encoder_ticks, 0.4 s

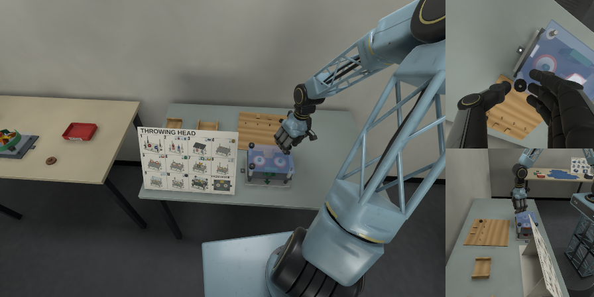R joints 44 32 30 120 -28 34 -100, 578 -182 974, -1 0 -100, -28 96 0, 33, tips 0 -30 176, 30 27 178, 0 27 178, -30 27 178. Torso joints 569. Base. Camera 15 194 1713, 61 -8 -79, -12 -99 0
2547,2414,2385,3419,1730,2439,905,33,0,-30,176,30,27,178,0,27,178,-30,27,178,569,0,0,2048

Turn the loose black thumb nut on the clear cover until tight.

2551,2415,2391,3419,1724,2439,885,33,0,-29,176,30,27,178,0,27,178,-30,26,178,569,0,0,2048
